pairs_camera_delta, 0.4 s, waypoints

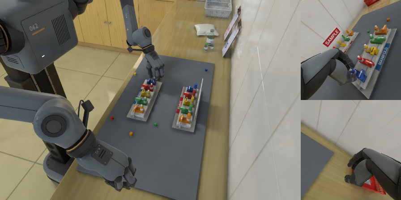R -82 195 527, 1 72 69, 93 25 -28, 28, tips 17 24 123, 25 68 125, 6 69 124, -13 40 67. L 19 -122 1107, -1 72 69, -68 -51 52, 22, tips 17 -27 124, 25 -66 125, 6 -67 125, -13 -40 67. Base. Camera 755, 0 -72 -69

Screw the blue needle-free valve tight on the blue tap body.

R: position x=-1 y=+0 z=+0 grip=+1 thumb thumb_x=+0 thumb_y=+0 thumb_z=+0 index index_x=+0 index_y=+0 index_z=+0 middle middle_x=+0 middle_y=+0 middle_z=+0 ring ring_x=+0 ring_y=+0 ring_z=+0 | L: position x=+2 y=+2 z=-3 rotation rx=-0.3 ry=-31.7 rz=-30.3 grip=+1 thumb thumb_x=+0 thumb_y=+0 thumb_z=+0 index index_x=+0 index_y=+0 index_z=+0 middle middle_x=+0 middle_y=+0 middle_z=+0 ring ring_x=+0 ring_y=+0 ring_z=+0 | base forward=+0 left=+0 turn_left=+0.0
